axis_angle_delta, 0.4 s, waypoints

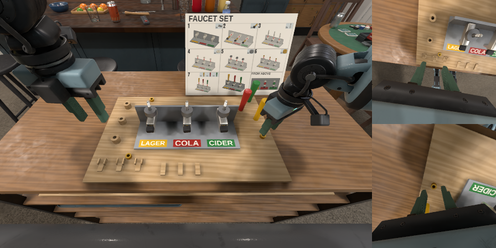R 469 -262 64, 0 0 -100, -49 87 0, 35. L 407 208 191, 0 -1 -100, -7 -100 1, 40. Base. Head 0 51. Camera 186 0 435, 63 0 -78, 0 -100 0

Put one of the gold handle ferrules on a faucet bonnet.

right position: 0.2 -0.1 -3.8; rotation: -0.11 -0.99 -0.09 0.4
left position: 0.0 0.0 0.0; rotation: 0.21 0.94 -0.27 0.1
base: 0.0 0.0 0.0
